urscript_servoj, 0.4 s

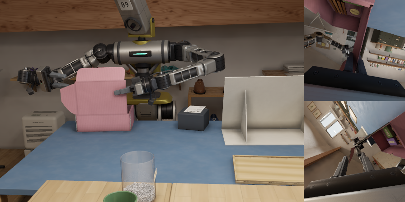R joints 27 60 -9 83 -37 82 -141, 457 -300 234, 20 98 -8, -38 0 -93, 40. L joints 85 35 -98 94 -11 28 -90, 470 -59 182, 3 -98 -21, 100 3 -1, 9. Torso joints 372. Base. Camera 2049 282 537, -96 -12 -24, -11 99 -4
servoj([0.4795, 1.0465, -0.1596, 1.4484, -0.6497, 1.4294, -2.4679]) # right
rq_move(162) # right
servoj([1.4777, 0.6157, -1.7078, 1.6428, -0.1869, 0.4887, -1.5675]) # left
rq_move(234) # left
set_torso([0.372])
set_base([0.000, 0.000, 0.0000])

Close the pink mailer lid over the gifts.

servoj([0.9284, 0.9393, -0.4606, 1.0073, -0.7733, 1.7009, -2.0469]) # right
rq_move(169) # right
servoj([1.4810, 0.6174, -1.7120, 1.6434, -0.1894, 0.4874, -1.5657]) # left
rq_move(255) # left
